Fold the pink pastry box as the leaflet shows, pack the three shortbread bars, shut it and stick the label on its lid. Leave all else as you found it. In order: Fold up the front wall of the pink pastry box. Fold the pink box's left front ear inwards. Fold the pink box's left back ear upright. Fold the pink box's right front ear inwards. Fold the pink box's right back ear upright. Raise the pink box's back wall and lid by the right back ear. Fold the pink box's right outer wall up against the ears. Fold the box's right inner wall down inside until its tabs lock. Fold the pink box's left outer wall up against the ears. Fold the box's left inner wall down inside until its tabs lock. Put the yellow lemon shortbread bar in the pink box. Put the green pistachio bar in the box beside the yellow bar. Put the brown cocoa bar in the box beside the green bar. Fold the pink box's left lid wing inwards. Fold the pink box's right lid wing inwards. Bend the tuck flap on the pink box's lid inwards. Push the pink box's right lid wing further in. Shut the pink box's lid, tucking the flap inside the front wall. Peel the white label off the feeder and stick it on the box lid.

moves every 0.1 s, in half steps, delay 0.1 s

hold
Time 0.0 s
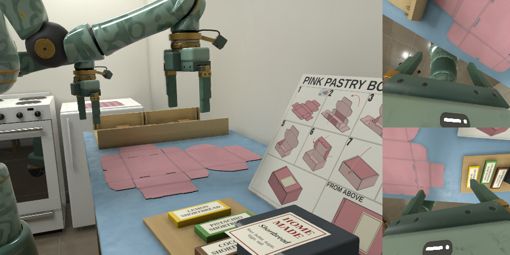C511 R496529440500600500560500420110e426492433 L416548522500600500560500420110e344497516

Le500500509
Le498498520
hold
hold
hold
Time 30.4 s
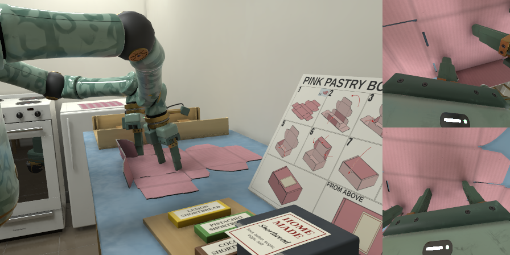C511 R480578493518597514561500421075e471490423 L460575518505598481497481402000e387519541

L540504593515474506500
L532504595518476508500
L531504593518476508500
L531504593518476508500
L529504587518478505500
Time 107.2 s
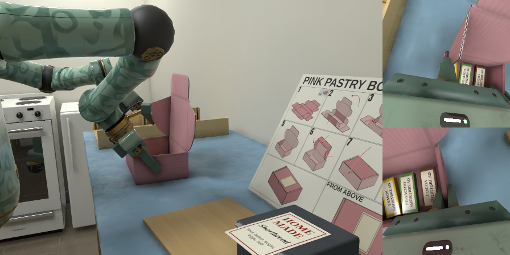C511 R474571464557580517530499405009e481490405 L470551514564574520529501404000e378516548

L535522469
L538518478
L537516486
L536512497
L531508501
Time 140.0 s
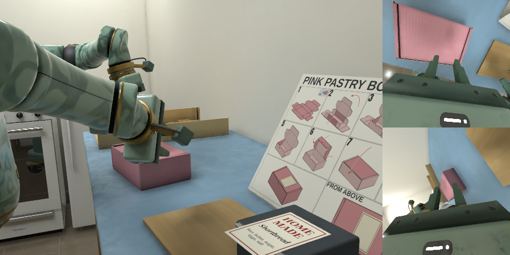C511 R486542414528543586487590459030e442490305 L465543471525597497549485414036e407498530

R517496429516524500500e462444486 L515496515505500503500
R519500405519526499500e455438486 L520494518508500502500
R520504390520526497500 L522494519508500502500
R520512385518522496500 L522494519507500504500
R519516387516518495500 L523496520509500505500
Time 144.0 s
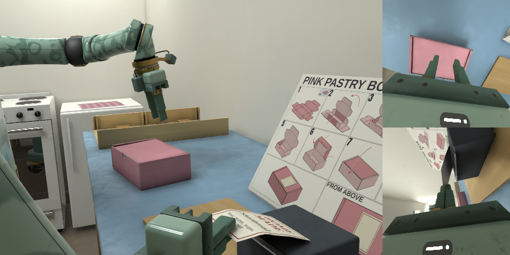C511 R507547345550500587500600500000e440487304 L476541481518598510550500413036e412493524

hold
hold
R483500543e485496494
R466500586500498500500
R458498609
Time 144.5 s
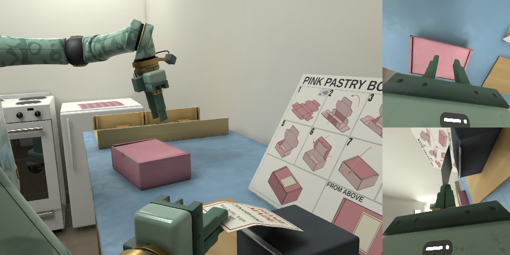C511 R505547351550500587500600500000e438486303 L476541481518598510550500413036e412493524

R456500608500498500500
R458502605
R458502605500498500500
R457500606
R456500608500496500500
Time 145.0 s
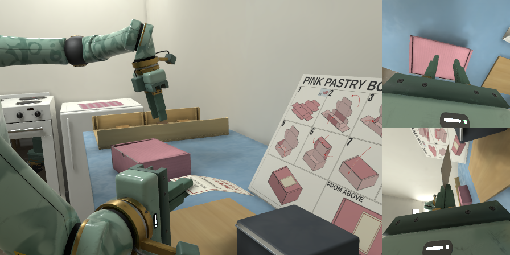C511 R493547382549500587500600500000e440487304 L476541482518598510550500413036e412493524

R457502606
R459502606
R458500605498498499500
R458500605
R458502605499498502500
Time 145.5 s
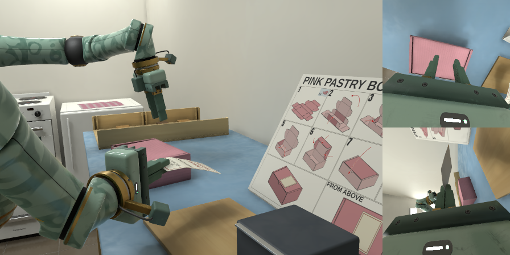C511 R483548408547500588500600500000e451497311 L476541482518598510550500413036e412493524

R457500606499496502500e562554557
R458500607
R459500606
R458502605498498499500
R457500602
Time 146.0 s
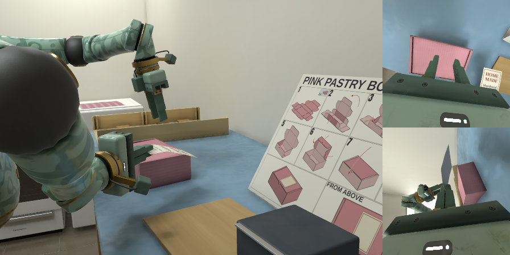C511 R472548439545500589500600500000e467513330 L476541482518598510550500413036e412493524

R459500603500498500500e540560605
R459500603e532556612
R458502605500498500500e521554615
R459502598
R471500569
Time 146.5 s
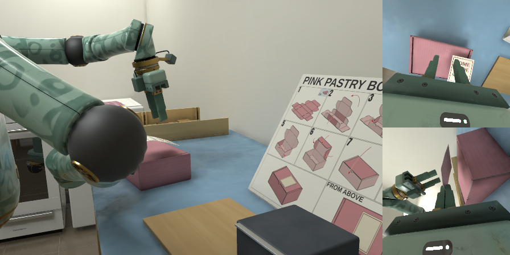C511 R462549464544500590500600500000e474529358 L476541482518598510550500413036e412493524

R484498532
R495498509
hold
hold
hold
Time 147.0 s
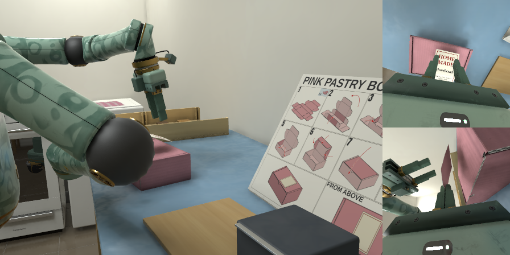C511 R459549471544500590499600500000e474531363 L476541482518598510550500413036e412493524

R505514503496500500500 L506538497498500503500e503536490
R510528508492500502500 L515574494496502507500e507558479
R508528507494500503500 L512584495492502514500
R502522501494500503500 L504566497491502516500
R497518496494500503500 L498548499492500514500
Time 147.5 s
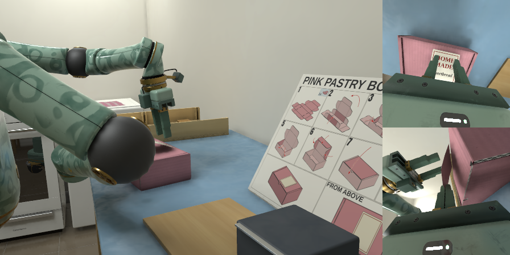C511 R460555472544506590497600495000e474531364 L478557481508600505549500413036e414504519

R497516498494500503500 L498532499494500510500
R498512499 L500524500
L500518500
R498498499 L498510499
R498498499498500499513
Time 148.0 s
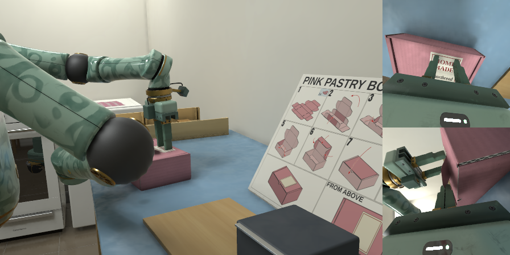C511 R460557472544508589496600493000e474531365 L478561481504600503549500413036e414507517

hold
hold
hold
R499498497
R496498486
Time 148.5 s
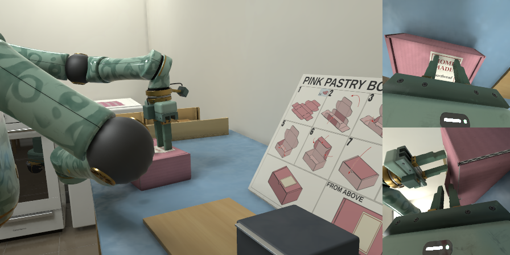C511 R460556472544509589496600492013e474531365 L478561481504600503549500413036e414507517

R491498475
R488496468
R491496467
R509490455
R530484441e504460436 L500506500
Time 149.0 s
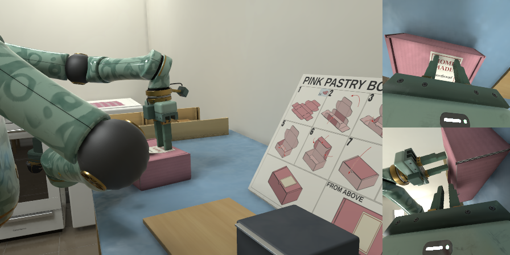C511 R459555463544509589496600492013e473529356 L478561481504600503549500413036e414507517

R540480433e503446424 L500496500
R541480434502500501540 L495486497
R540480436502500501540 L465486481498500503500
R539478435500500500540 L435496464495500509500
R537480434500500500514 L448510474
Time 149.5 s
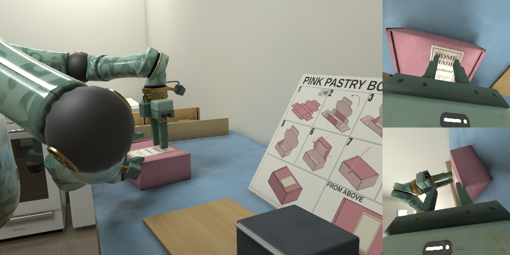C511 R469550445544509590496600492055e470515335 L472560477502600501549500413036e413506520

R537482438 L479516488498500503500
R524490461 L497502498
L495484497
L469486482
L444498469
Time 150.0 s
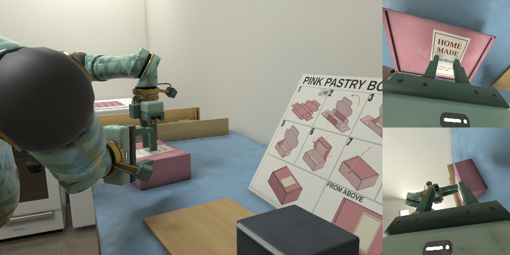C511 R474548437544509590496600492060e466508326 L465560473500600500549500413036e412505522

L453512474
L481516489
L498496499
L497470505500500500540
L482452531502500497540e482474531
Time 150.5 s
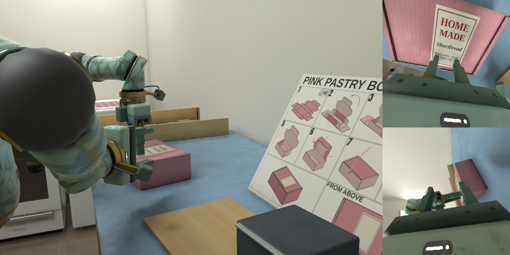C511 R474548437544509590496600492060e466508326 L460558472501600501549500413072e411504524

R498498499 L466450561503500495533
L459450578504500493500
L458450580504500493500
L459448578504500493500
L459448578506500494500e435472555
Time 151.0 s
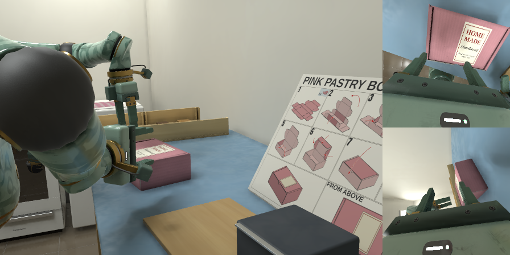C511 R474548437544509590496600492060e466508326 L451546490507600504549500413090e397495540

L460448581507500492500
L462454577506500494500
L474470547502500497500
L489488516
L499498502
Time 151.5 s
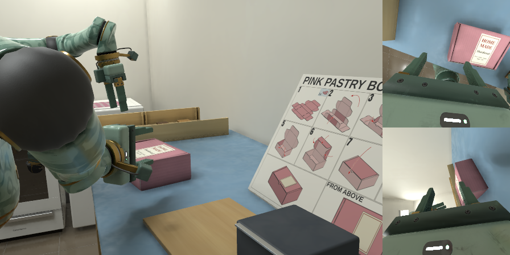C511 R474548437544509590496600492060e466508326 L444536504512599506548500412090e384491549

hold
hold
hold
hold
hold
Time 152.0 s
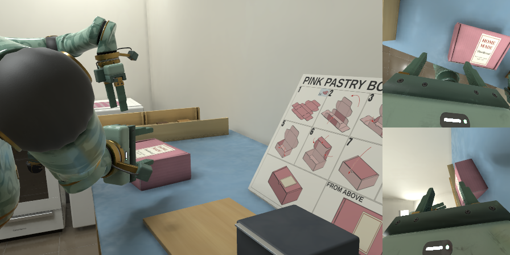C511 R474548437544509590496600492060e466508326 L444536505512599507549500413090e384491549

hold
hold
hold
hold
hold
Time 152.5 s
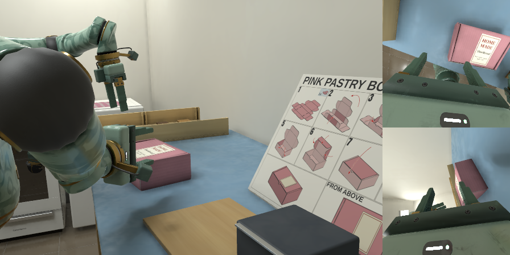C511 R474548437544509590496600492060e466508326 L444536505512599507549500413090e384491549

done
